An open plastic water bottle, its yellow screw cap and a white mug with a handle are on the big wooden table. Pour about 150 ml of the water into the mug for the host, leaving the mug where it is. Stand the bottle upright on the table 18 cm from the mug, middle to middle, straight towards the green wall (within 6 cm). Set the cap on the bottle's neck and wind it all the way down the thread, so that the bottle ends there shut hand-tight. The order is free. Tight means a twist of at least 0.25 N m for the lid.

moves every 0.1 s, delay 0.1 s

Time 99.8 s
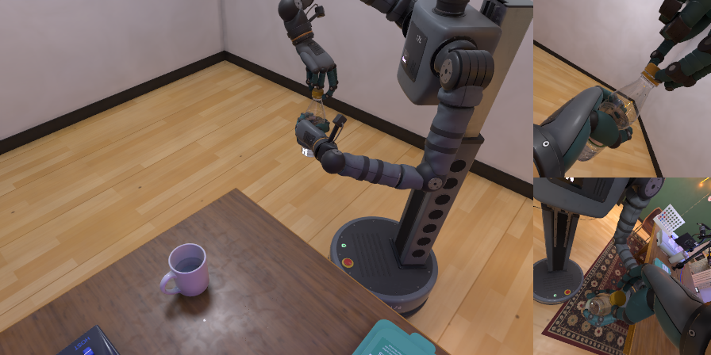C542 R538631484500600500572500430036t515522624i524572625m506573625r490540566l479539559e549573550 L540659492538522590591511460026t516476623i520432625m505438624r487433620l472425609e606666431

Ri500495500m501495500
Ri500495500m500495500
Ri500495500m500495500 Lt502474494i500515497m500504499l501503500
Ri500495500m500495500
Ri500495500m500495500
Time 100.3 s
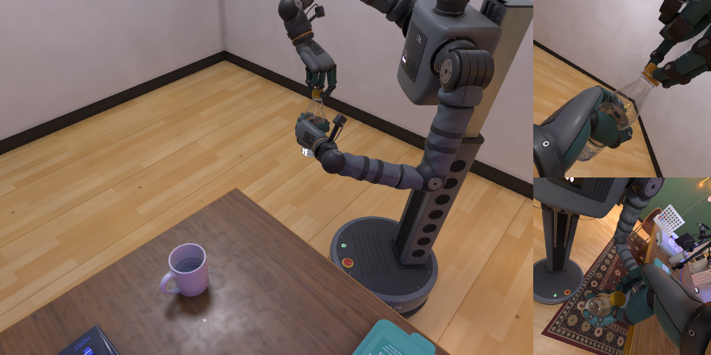C542 R538631484500600500572500430029t515520624i524564626m507564625r490540566l479539560e549573550 L540659492538521590591511460026t516476623i521432625m505438625r487433620l472425609e606666431

Ri500497500m500495500
Rt500503500m500498499 Lt502474493i500514497
Rt501517497i499492497m499493496r500500498l500500498
Rt502530492i498486495m499488494r500500497
Rt503535488i497483493m499484492r500500497l501500497
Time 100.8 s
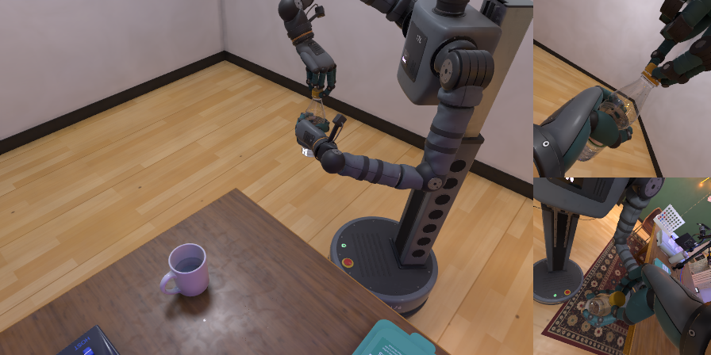C542 R538631484500600500572500430024t515523624i524561625m506561625r490540565l479539558e549573550 L540659492538522590591510459026t516476623i521432625m505438625r487433620l472425609e606666431

Rr500500497
R498501498500505500500t504534488i496481493m499482492r500500497l501501497
R498501498500512500500r500500497
R498501499500516500500t505534487r500500497l500500498
R497501499500517500500t507535487i497482493r500500497l500500498 Lt501475494i500513498r501505498l501503500
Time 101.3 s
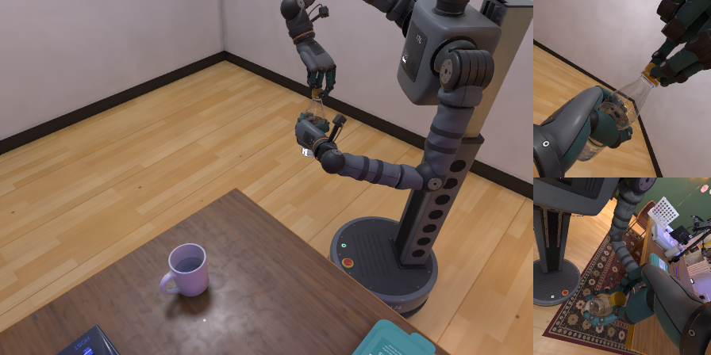C542 R538631484500600500563500422023t512523624i524560625m505562625r490540561l479540555e550572552 L540659492538521590591510459026t516476623i521432625m505438625r487432620l473425609e606666431

R497501498500516500500
R497501498500515500500t511534488m500481491r500501498l500501498
R497501499500512500500
R497501499500507500500t514535487r500501498l500501498
R497501499500505500500
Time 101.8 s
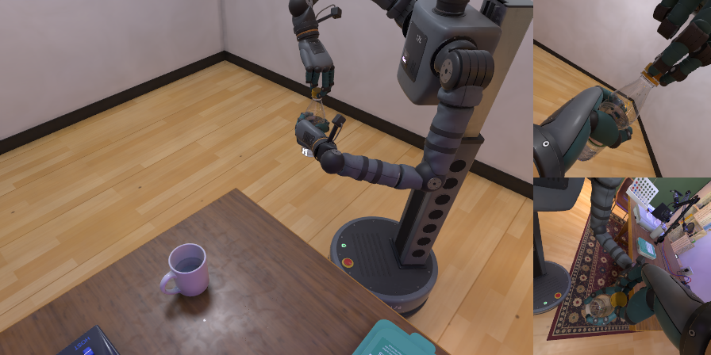C542 R538631484500600500541500409022t509524624i525559625m505562626r491541557l479541552e553568557 L540659492539521590591510459026t516476623i521431625m505438625r488432620l473425609e606666431

R497501499501504500500
R497501499501504500500t515535487m500480490r499502499
R497501498500505500500 L499502498
hold
Rt516536486 Li500515497
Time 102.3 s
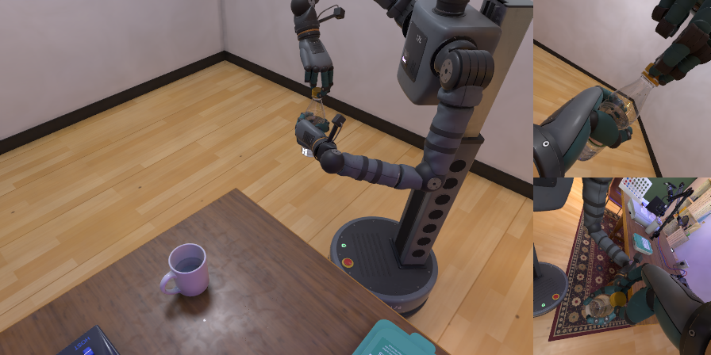C542 R538631484500600500535500406022t510523624i525559625m510562626r490542556l478541551e554566558 L540659492539521590590510459026t516476623i521431625m505438625r488432620l473425609e606666431

hold
hold
R497502499501504500500t516536486m495479490
R497502499501507500500
R498501499500507500500t518536485i495482492
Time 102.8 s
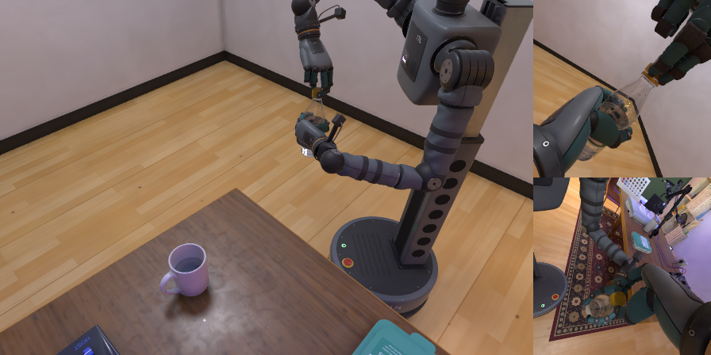C542 R538631484500600500531500405022t510524624i525559625m506562626r490543556l478541551e555566558 L540659492539522590590510458026t515476623i522431625m505439625r488432620l473424609e606666430

R497501499500507500500
Rm500481490
hold
hold
R498501499501505500500t518536486m497480490
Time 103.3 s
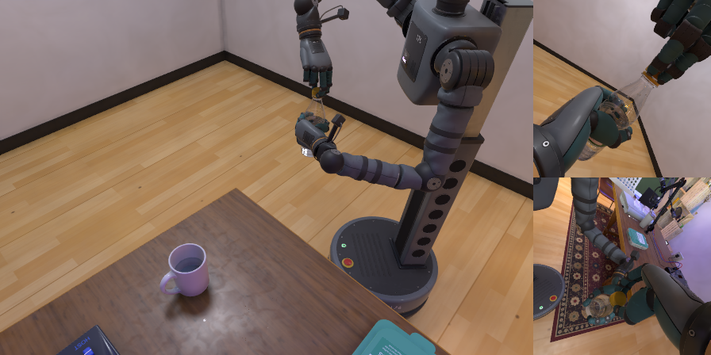C542 R538631484500600500526500403022t512524624i525560625m508562626r490543556l478541551e555565558 L540659492539522589590510458026t515476623i522431625m505439625r488432620l473424609e605666430

R498501499501507500500
R497501499500508500500
R497501499500507500500
R497501499500505500500t519536485m500482491
hold
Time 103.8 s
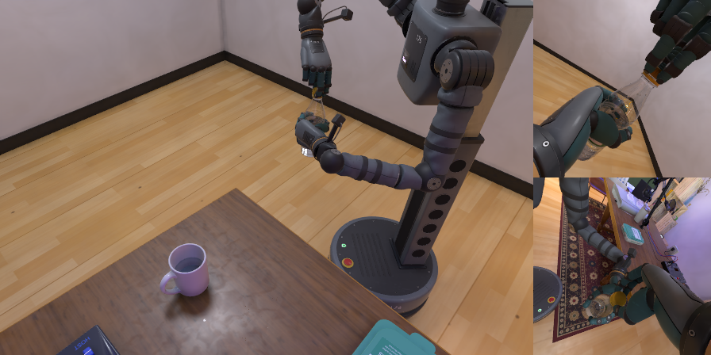C542 R538631484501600500517500401022t512524624i525560625m504561625r490543556l478541551e557563559 L540659492539522589590510458026t515476623i522431625m505439625r488432620l473424609e605666430

hold
Rt508519495i497490496m502491496
Rt497500500i501500500m501500500
Rt498499500i500501500m501501500
Rt499499500i500502500m500501500
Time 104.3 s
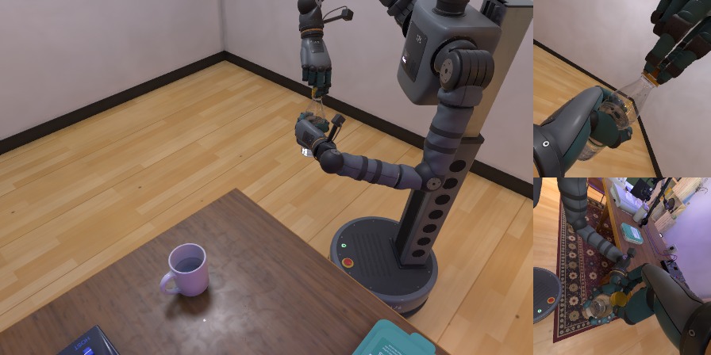C542 R538631484501600500516500401025t511522624i525561626m504563626r490543556l478541551e557562559 L540659492539521590590510458026t516476623i522431625m505439625r488432620l473424609e605666430

Rt501499500i499502500m500501500
Rt501498500i500502500m499502500
Rt502494499i500511499m500509499r500500503l500500502 Lt502474494m499504498r500504499l502503500
Rt502491500i499517499m501513499r500499504l500499503 Li499516496
Rt502495500r500498507l501498506
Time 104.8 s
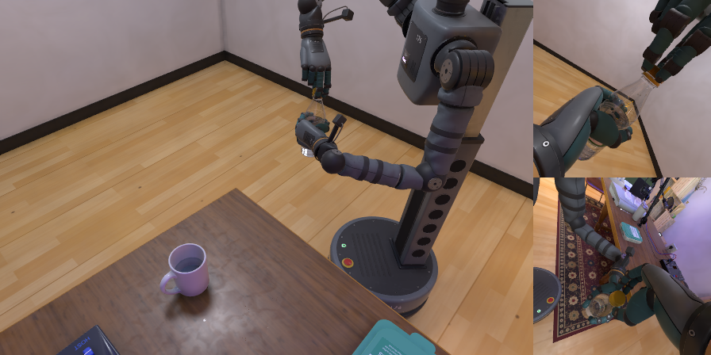C542 R538631484500600500515500401041t513516624i525573625m504572625r490542558l478541553e557562559 L540659492538522590591510459026t515476623i522432625m504438624r488432620l474424609e606666431

Rt502499500i499506500m502506500 Ll501502500
Ri500499500r500500504l500500503
Rt501501500r500500502l500500502
R498496499t500496500i500504500m500505500r500500502l500500502
R498487500m500505500
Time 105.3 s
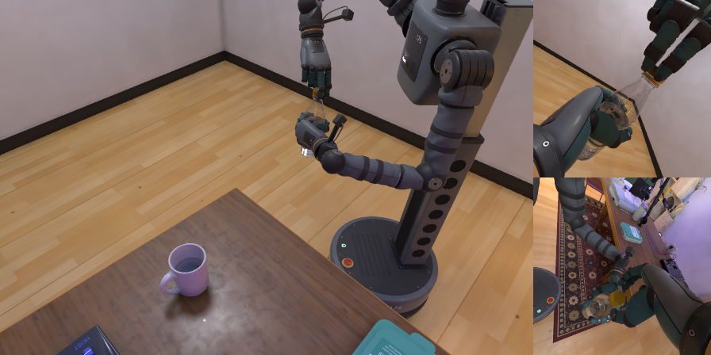C542 R538630484501600500515500401050t515514624i524579625m506579625r490541565l478540558e558562559 L540659492538522590591511460026t515476623i521433624m503438624r487432620l473424609e606666431

R498478504t500495500i500505500m500505500r500500501
R498472510t500496500i500504500m500504500
R498472516t500496500i500504500m500504500 L496501495500498500500
R497477521t500495500i500504500m500504500 L490501487500494500500t503474493i499514497m501504498l500502500
R497483523i500503500m500504500 L485500478500489500500
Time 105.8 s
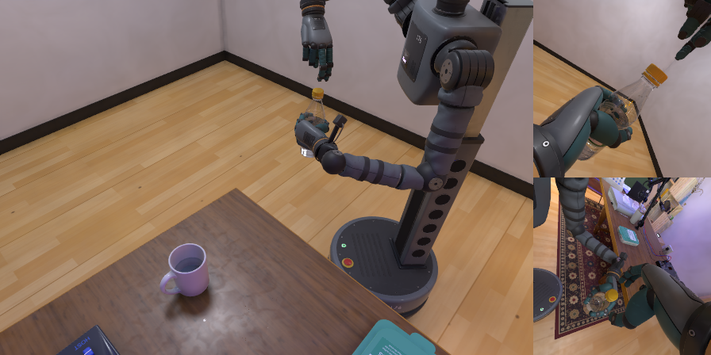C542 R537616492500600500515500401064t515507624i524586625m506586625r490541565l478540559e564558565 L538659490534521592592511464026t515476623i521433624m504438624r487432620l473424609e607666430

R497489522t500495500i500504500m500505500 L481499470500485500500
R498495516 L478499464500484500500
R498499506m500502500 L476499460500483500500t503475494i500513498
R498501500 L476499458500482499500
L476499457500483499500
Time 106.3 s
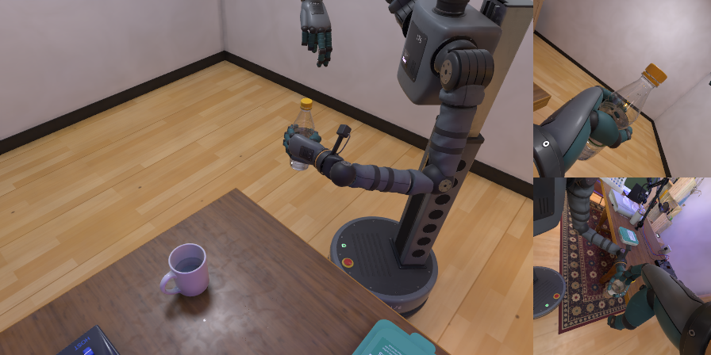C542 R537612499500600500515500401073t515503624i524590625m506591625r490541565l478540559e567559571 L525657470503521598599510494026t515476623i521431625m504438624r487432620l473424609e610665427

R498501499 L477500456500483500500i499515496
L478500456500483500500
L479501456499484500500
L478500455499484500500
L479501454500484500500
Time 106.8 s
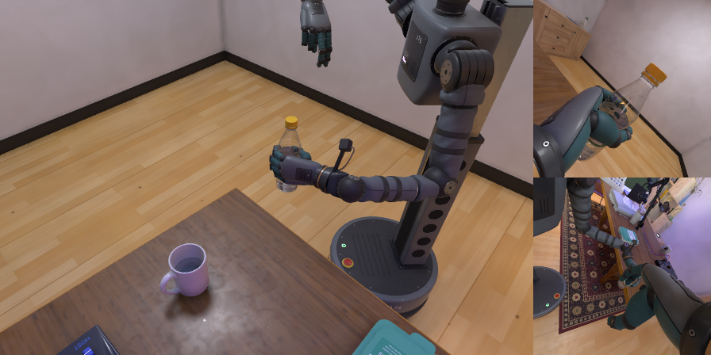C542 R537612499500600500515500401073t515503624i524590625m506591625r490541565l478540559e567559571 L514656448475521595597511523025t516476623i521433624m504438624r487432621l473424609e610664424

L480501454500484500500
L481501454500484500500
L481502454500484500500
L481503454500484500500
L482503454500484499500
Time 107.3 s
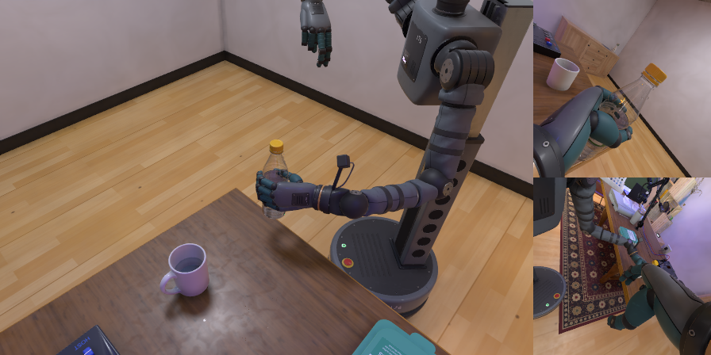C542 R537612499500600500515500401073t515503624i524590625m506591625r490541565l478540559e567559571 L501656420445520581584511554025t516476623i521433624m504438624r487432621l473424609e604662420

L483503454500484499500
L483503453500484500500
L483504453500484500500
L484504453500483499500e491498501
L485505452500482499500
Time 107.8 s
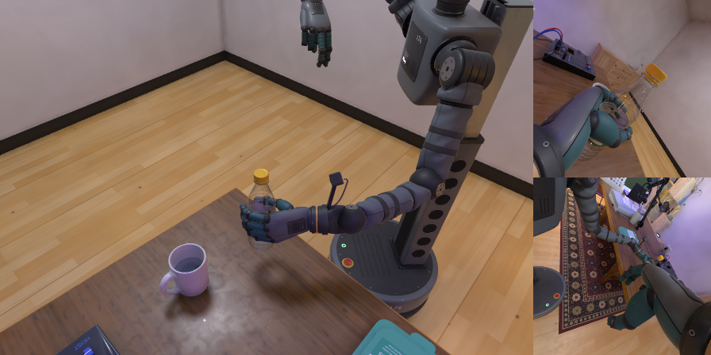C542 R537612499500600500515500401073t515503624i524590625m506591625r490541565l478540559e567559571 L492656394423520561563510577025t516476623i521433624m504438624r487432621l473424609e597660418

L486506452500482500500
L486507453499482500500
L487507454500482499500
L488508455500482499500
L489509457500481499500
